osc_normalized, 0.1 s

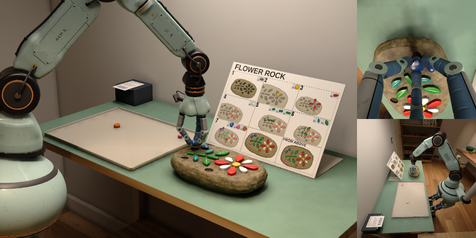R 408 -265 92, 0 0 -100, 76 -65 0, 16, tips 0 -16 147, 14 8 147, -15 9 146. Base. Camera -817 -1281 753, 70 62 -35, 66 -75 0

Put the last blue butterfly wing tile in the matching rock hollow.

[-0.002, 0.000, -0.018, -0.005, -0.004, 0.007, 0.98, 0.000, 0.000, 0.000, 0.000, 0.000, 0.000, 0.000, 0.000, 0.000, 0.000, 0.000, 0.000]
